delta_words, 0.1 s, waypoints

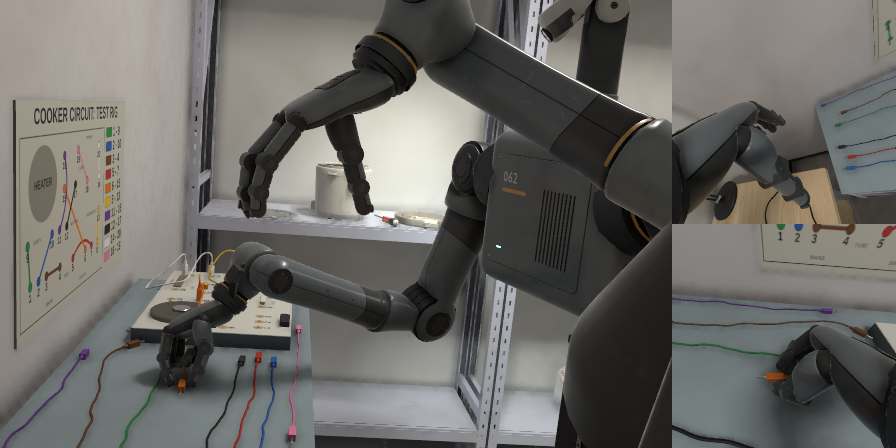R -214 453 1044, 4 85 -52, -97 15 18, 7, tips 16 30 123, 25 63 125, 6 44 75, -13 40 66. L -20 95 665, 0 100 0, 93 0 36, 96, tips 17 13 122, 29 -106 123, 6 -107 125, -18 -107 121. Base. Camera 468, 1 17 99, 100 -8 0

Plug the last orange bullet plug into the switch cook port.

R down 2 tipaway 0 close 5t501504500i500496500m500500500r500501500 L right 0 B500500500
